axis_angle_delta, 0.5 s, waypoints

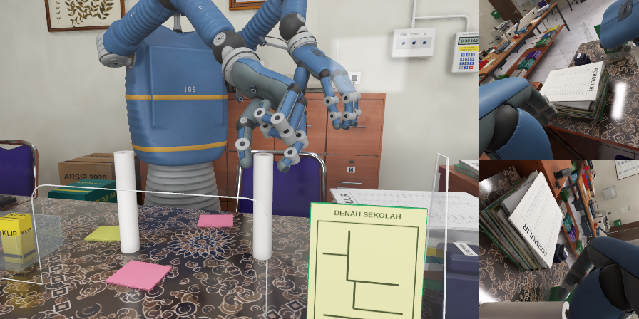R 1007 -230 200, 36 -51 -78, 82 57 1, 29, tips 26 37 198, 27 113 200, 11 71 105, -19 67 93. L 824 87 255, 0 0 -100, -100 0 0, 154, tips 26 17 196, 37 -167 199, 7 -168 200, -22 -169 194. Camera 1500 -602 319, -83 53 -19, 54 84 0

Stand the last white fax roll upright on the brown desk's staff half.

right position: -2.6 3.7 7.8; rotation: -0.17 0.94 -0.31 0.2; gripper: 4.7; thumb: 0.0 -1.2 0.0; index: -0.1 1.2 0.0; middle: -0.1 -0.1 1.4; ring: 0.0 -0.2 1.2
left position: 0.0 0.0 0.0; rotation: 0.95 -0.30 0.11 0.1
